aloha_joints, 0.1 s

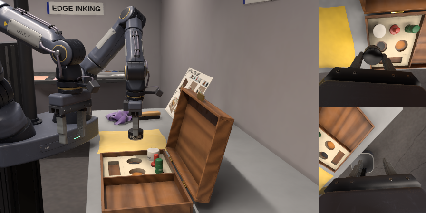R joints -4 26 3 91 -23 66 11, 486 -216 1073, 0 0 -100, 9 -100 0, 59. L joints 12 33 31 113 -46 55 85, 410 148 981, -1 1 -100, 60 -80 -1, 55. Torso joints 583. Base. Camera 1170 -789 1366, -55 80 -24, 82 57 1
[0.218, 0.580, 0.545, 1.967, -0.801, 0.961, 1.482, 0.50, -0.064, 0.458, 0.050, 1.596, -0.408, 1.160, 0.193, 0.54, 0.583, 0.000, 0.000, 0.000]

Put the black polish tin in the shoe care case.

[0.152, 0.703, 0.522, 1.915, -0.879, 0.929, 1.558, 0.42, -0.064, 0.457, 0.051, 1.597, -0.407, 1.160, 0.193, 0.54, 0.583, 0.000, 0.000, 0.000]
